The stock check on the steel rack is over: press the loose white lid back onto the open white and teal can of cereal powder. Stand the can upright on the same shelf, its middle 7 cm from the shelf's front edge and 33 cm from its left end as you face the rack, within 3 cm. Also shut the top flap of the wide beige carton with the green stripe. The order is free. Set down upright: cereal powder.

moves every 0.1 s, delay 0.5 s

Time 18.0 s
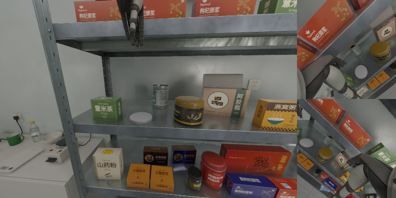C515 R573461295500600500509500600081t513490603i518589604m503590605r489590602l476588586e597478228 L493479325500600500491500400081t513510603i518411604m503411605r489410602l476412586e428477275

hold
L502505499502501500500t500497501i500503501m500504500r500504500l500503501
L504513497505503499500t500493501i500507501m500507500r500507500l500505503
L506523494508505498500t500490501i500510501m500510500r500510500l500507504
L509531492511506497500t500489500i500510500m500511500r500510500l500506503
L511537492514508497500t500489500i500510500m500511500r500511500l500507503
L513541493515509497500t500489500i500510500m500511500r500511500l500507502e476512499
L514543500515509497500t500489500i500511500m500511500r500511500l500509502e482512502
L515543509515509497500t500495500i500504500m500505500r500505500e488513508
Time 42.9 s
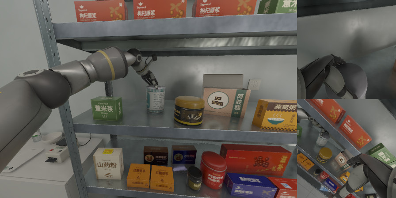C515 R573461295500600500509500600081t513490603i518589604m503590605r489590602l476588586e597478228 L513519391553585503493509401081t513519599i517407602m503400599r489400597l476410584e439512309

Lt498481505
Li499502501l501501501
Lr501506502
L501506501
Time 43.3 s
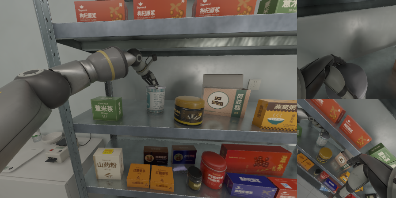C515 R573461295500600500509500600081t513490603i518589604m503590605r489590602l476588586e597478228 L513519391553585504493509401081t514517600i518413604m504401600r489401597l476410584e439512309

L501509501i500501500l501503502
L501511501
L501513501
L502514501t496482504i499500500m499515504
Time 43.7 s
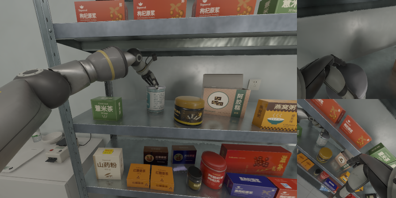C515 R573461295500600500509500600081t513490603i518589604m503590605r489590602l476588586e597478228 L513519391553585504493509401081t513516600i518417606m504401602r489401597l476410585e439512309

L502515501
L503516501t498481504i499505501m499513504r500504501l499502501
L503517502
L503517502
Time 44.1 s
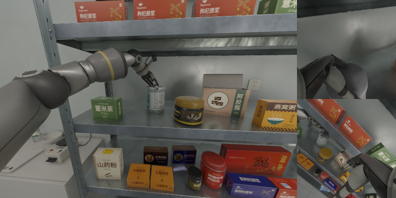C515 R573461295500600500509500600081t513490603i518589604m503590605r489590602l476588586e597478229 L513520391554584505493510401081t515516601i518417606m504401602r489401597l477411585e438512310

L503518502r500503501
hold
L504518502
hold
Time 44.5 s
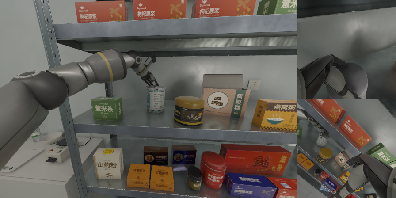C515 R573461295500600500509500600081t513490603i518589604m503590605r489590602l476588586e597478229 L512520391554584506493511401081t516515601i519416606m505399601r490400597l477410585e437513310

L504519502
hold
hold
L504516502
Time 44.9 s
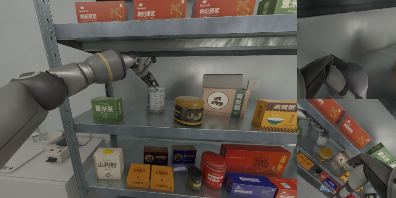C515 R573461295500600500509500600081t513490603i518589604m503590605r489590602l476588586e597478229 L512520391554584506493512401081t517515601i520416606m505399601r490400596l477410585e437513310

L504512503
L504509503
L504507502
L501506500
L497506495
L493505488
L488504481
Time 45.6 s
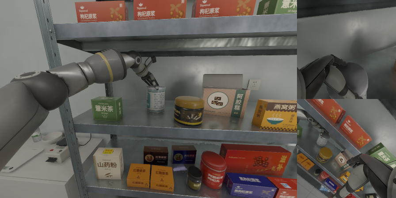C515 R573461295500600500509500600081t513490603i518589604m503590605r489590602l476588586e597478229 L512520391554584506492511401081t517515601i520417606m505399602r490400596l477411585e437513310

L483503476t498483504i499504501r500503501l500502501
L481502475
L481502475
L481502474
